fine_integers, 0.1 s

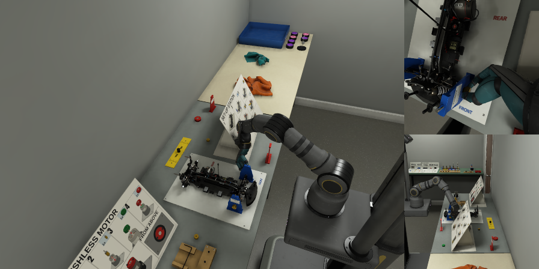R 400 -105 47, -64 65 -42, 54 0 -84, 5, tips 13 28 104, 13 52 104, 6 38 54. Base. Camera 230 706 1066, 32 -66 -68, -92 -38 -6
40046,-10490,4705,-16728,-11140,2481,466,1321,2758,10434,1297,5217,10415,557,3750,5351,0,0,0

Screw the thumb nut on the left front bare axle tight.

39874,-10422,4490,-16582,-10749,2979,0,1494,4910,9579,1590,3540,9747,554,3739,5355,-1,5,1
